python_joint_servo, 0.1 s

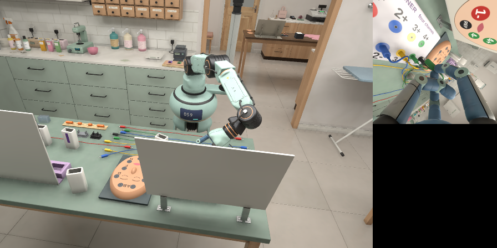R joints -22 60 42 -52 82 109, 682 75 162, 22 -72 -66, 18 -64 75, 14, tips 0 28 102, 8 3 144, -8 3 144. Torso joints 284. Base. Camera 1378 95 755, -84 -8 -54, -12 99 4
arm.servo_j([-0.380, 1.042, 0.740, -0.903, 1.424, 1.894])
arm.gripper.move(0.014)
arm.move_thumb(0.000, 0.028, 0.102)
arm.move_index(0.008, 0.003, 0.144)
arm.move_middle(-0.008, 0.003, 0.144)
torso.move(0.284)
base.move(0.000, 0.000, 0.000)

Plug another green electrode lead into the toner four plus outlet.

arm.servo_j([-0.378, 1.159, 0.653, -1.020, 1.434, 1.909])
arm.gripper.move(0.000)
arm.move_index(-0.001, 0.003, 0.139)
arm.move_middle(0.001, 0.002, 0.139)
